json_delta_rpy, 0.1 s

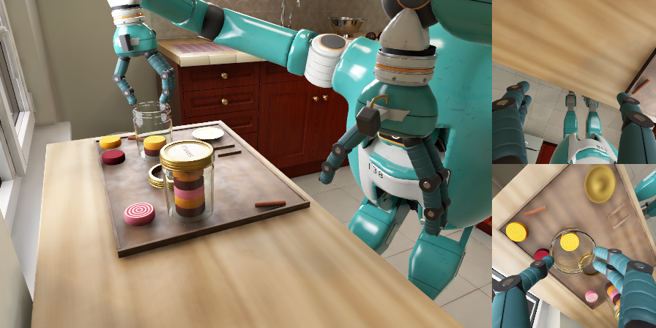R 473 -433 148, -9 11 -99, -56 81 14, 59, tips 0 -39 145, 12 38 146, -12 37 146. L 462 91 130, 0 0 -100, 0 -100 0, 126, tips 0 75 145, 12 -74 147, -12 -74 147. Base. Camera 857 243 363, -64 -63 -45, -71 71 2

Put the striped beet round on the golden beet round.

{"right": {"position": {"x": 0.8, "y": 0.5, "z": 3.1}, "grip": 0.48}}
